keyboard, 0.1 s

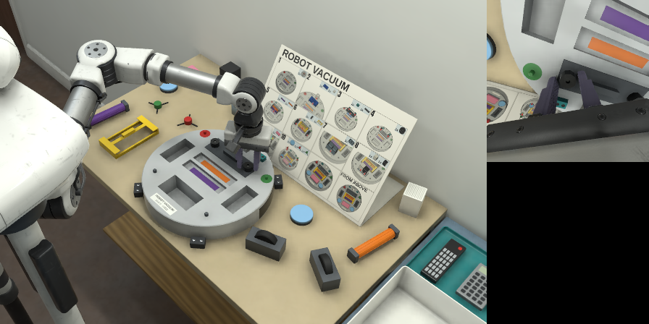R 9 1025 988, 0 100 0, -98 0 22, 32. Base. Camera 1906, 0 72 70, 100 0 0

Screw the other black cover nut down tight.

> q12
